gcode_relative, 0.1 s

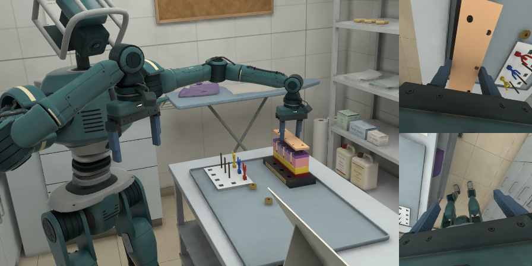R 396 -128 1229, 0 0 -100, 0 -100 0, 110. L 361 648 1008, -6 -1 -100, -57 -82 5, 54. Base. Camera 1110 -698 1573, -63 70 -33, 75 65 -6

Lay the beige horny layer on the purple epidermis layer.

T2 G91 G1 X0.0 Y0.0 Z-1.8 A0.0 B0.0 C0.0 S44.5
